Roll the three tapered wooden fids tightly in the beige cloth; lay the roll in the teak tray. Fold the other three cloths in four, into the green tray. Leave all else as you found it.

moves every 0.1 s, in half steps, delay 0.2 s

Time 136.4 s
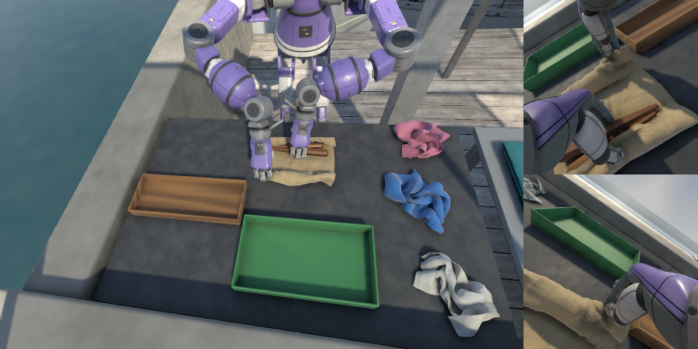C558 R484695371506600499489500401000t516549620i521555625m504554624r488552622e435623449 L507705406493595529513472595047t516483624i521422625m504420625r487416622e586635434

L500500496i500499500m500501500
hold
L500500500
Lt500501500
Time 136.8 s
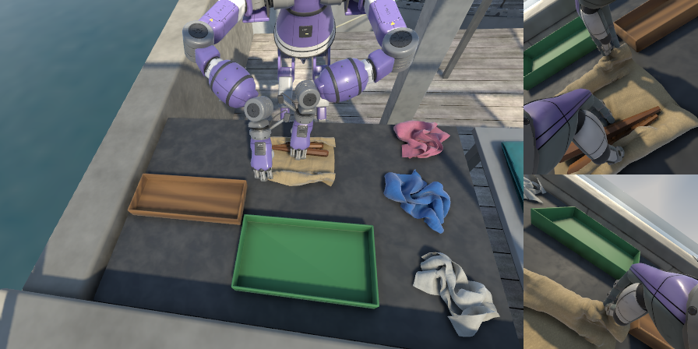C558 R484695371505600499489500401000t516549620i521555625m504554624r488552622e436623449 L507704405494594534513467593044t515482624i521423625m504422625r487419622e584635434

hold
hold
hold
L502496496506500500500
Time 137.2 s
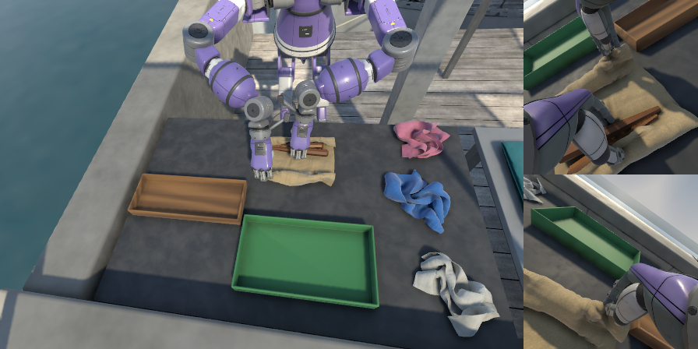C558 R484695371505600499489500401000t516549620i521555625m504554624r488552622e436623449 L507704405494594534513467594047t515484624i521422625m504422625r487421622e584635434

R500502500 L503490492510500499500
R500504498502500500500 L505486490512500497500
R500506498 L505482490516500497500r500501500
R500506498502500500500 L505482490518498497500
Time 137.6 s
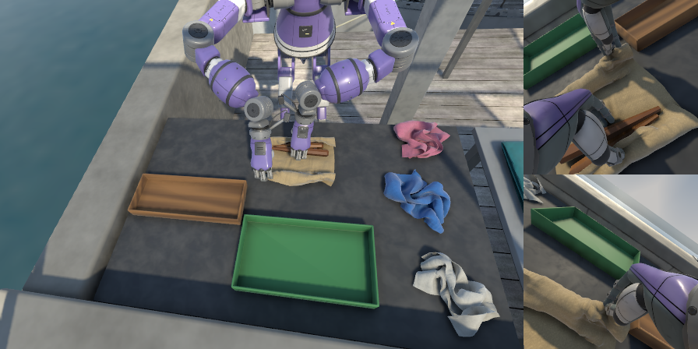C558 R484695371505600499489500401000t516549620i521555625m504554624r488552622e436623449 L508703405494593538512463592047t515484624i521422625m504422625r487421622e584634434

R500506498502500500500 L502482494518500499500t500498500i500502500m500502500r500503500
R500508498504500500500 L502484500516500499500t500496500m500501500
R500508498 L502486504514500499500t500498500i500502500m500502500
R500508496502500500500 L499490508510500499500t500499500r500503500
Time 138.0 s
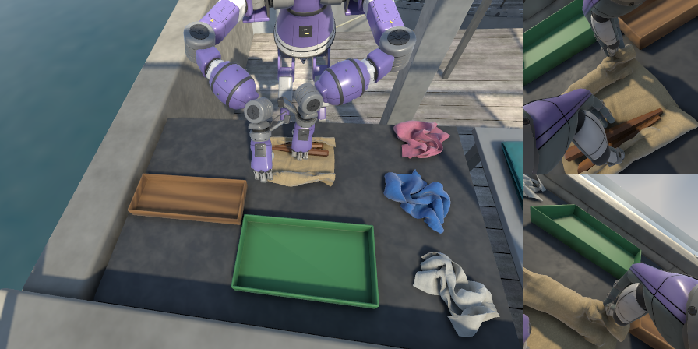C558 R484696371505600501489501401000t516549620i521555625m504554624r488552622e436623449 L508700403496587549511452587046t515484624i521423625m504423625r487422622e581633433

R500508496502500500500 L501492510506500498500t500496500i500503500m500502500r500505500
R500508496504500498500 L503500516i500505500m500504500
R500510496504500498500 L502506522t500496500i500505500m500505500r500503500
R500510496504500500500 L502510524t500499500i500501500m500501500
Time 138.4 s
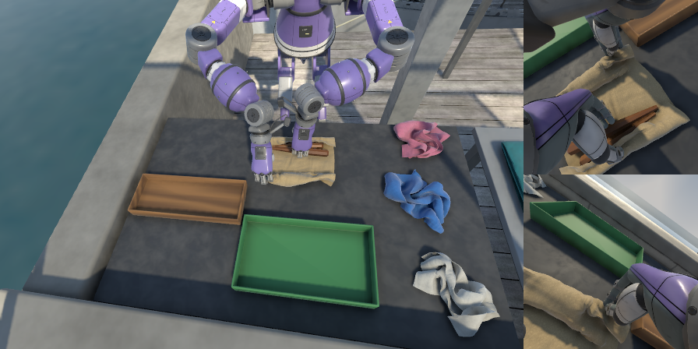C558 R484698370505600503489504401000t516549620i521555625m504554624r488552622e438624448 L509697405497583555511445583041t515481624i521425625m504425625r487426622e580633433

R500510498504500500500 L504508524498500500500t500495499i500503499m500501499r500501500e516496501
R498510498 L504506526t500499500i500501500m500501500
R498508498502500500500 L502502526t500496500i500503500m500502500
R500506496504500498500 L502500524t500497500i500503500r500505500
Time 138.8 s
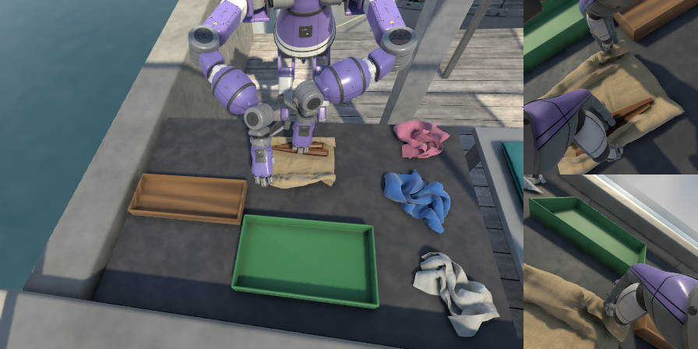C558 R484700369506600506489506401000t516549620i521555625m504554624r488552622e439626447 L509698409497583555511445583034t515478624i521429625m504428625r487429622e583633434

R500508496 L504502524498500500500t499500500i501500500m500499500r500502500
R500508496502500500500 L504502526t500502500i500498500m500500501r500499500
R500508498502500500500 L502502526i500498500
R500508498504500500500 L502504524m500501500
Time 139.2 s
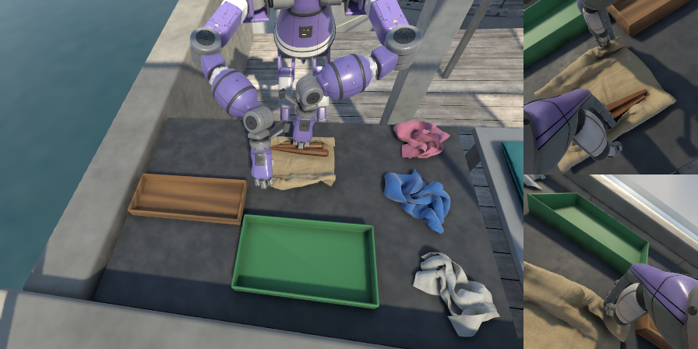C558 R484702369507599509489509401000t516549620i521555625m504554624r488552622e440627447 L510699415497584554511447584028t515473624i521432625m504430625r487432622e586633434

R500508496 L502504524
R500508496502500500500 L502506526
R498506498502500500500 L504506526
R500506500 L504506526
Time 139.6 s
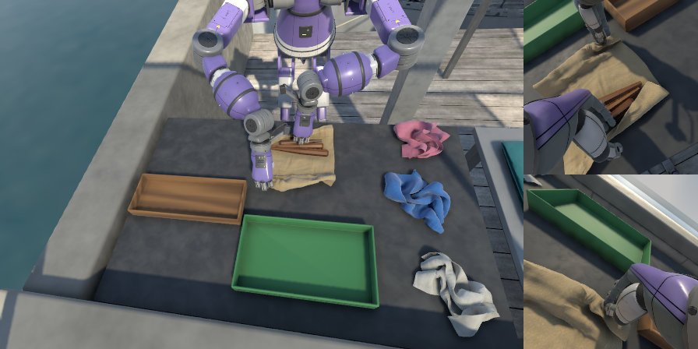C558 R484704368506599511489511401000t516549620i521555625m504554624r488552622e442628446 L511700421497584554511447584031t515476624i521430625m504430625r487429622e588633434

R500506498502500500500 L504506524e510500503
R500506498 L502506524e504496500
R500504498502500498500 L502506524
L501506520
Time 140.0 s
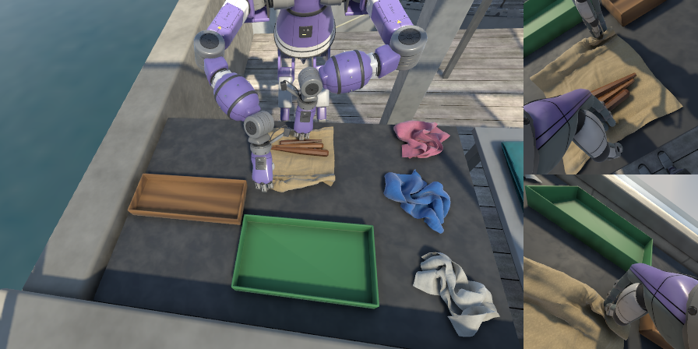C558 R484705368506599512489513401000t516549620i521555625m504554624r488552622e443629446 L512701427497584554511447584031t515476624i521430625m504430625r487429622e590634435

L501504512
hold
hold
hold
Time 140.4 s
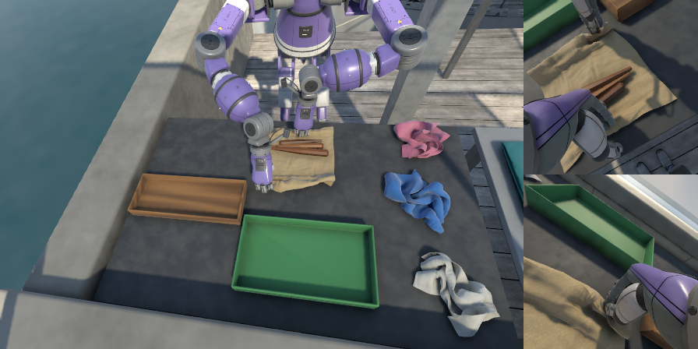C558 R484705368507599513489514402000t516549620i521555625m504554624r488552622e443630445 L512702431497584554511447584031t515476624i521430625m504430625r487429622e591634435

Rt501509497i499490496m500496499 L500500500
Rt501501500i499495498m500499500r500502500
Rt500489503i500503500m500505501r500508500
Rt500485504i500505501m500507501
Rr500507500
hold
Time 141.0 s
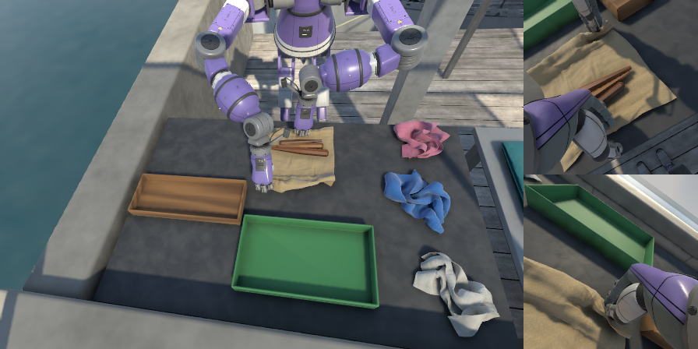C558 R484705368507599513489514402000t515547621i521556625m504554624r488554622e443630445 L512702431497584554511447584031t515476624i521430625m504430625r487429622e591634435

Rt500494500i500504500m500505500r500505500
Rm500504500
hold
hold
